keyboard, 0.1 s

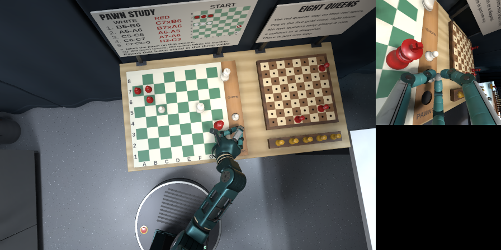R 195 968 95, 49 58 65, 87 -40 -29, 13, tips 0 -14 152, 12 7 152, -14 8 153. Base. Camera 1015, 0 99 12, 100 0 0

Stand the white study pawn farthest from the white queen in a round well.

> d1 f2 w2 x13
